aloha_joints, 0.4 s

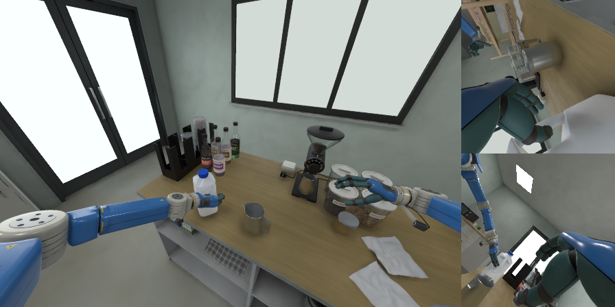R joints 17 84 -38 63 7 84 69, 500 -464 1180, 35 72 -60, 26 54 80, 72, tips 15 3 124, 21 91 125, 4 90 125. L joints 63 44 -85 85 -7 -3 12, 678 19 1032, 85 -16 -50, 21 98 4, 34, tips 15 -22 124, 21 -71 125, 4 -71 125. Torso joints 790. Base. Head -6 32. Camera 143 -11 1603, 85 -8 -52, -10 -100 0
[1.091, 0.775, -1.488, 1.488, -0.121, -0.061, 0.202, 0.35, 0.015, -0.022, 0.124, 0.021, -0.071, 0.125, 0.004, -0.071, 0.125, 0.305, 1.458, -0.660, 1.106, 0.124, 1.464, 1.196, 0.75, 0.015, 0.003, 0.124, 0.021, 0.091, 0.125, 0.004, 0.090, 0.125, 0.790, 0.000, 0.000, 0.000, -0.099, 0.550]

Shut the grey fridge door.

[1.061, 0.891, -1.481, 1.727, -0.125, -0.180, 0.195, 0.35, 0.015, -0.023, 0.124, 0.021, -0.071, 0.125, 0.004, -0.071, 0.125, 0.303, 1.460, -0.659, 1.109, 0.126, 1.463, 1.194, 0.76, 0.015, 0.003, 0.124, 0.021, 0.091, 0.125, 0.004, 0.090, 0.125, 0.790, 0.000, 0.000, 0.000, -0.100, 0.551]
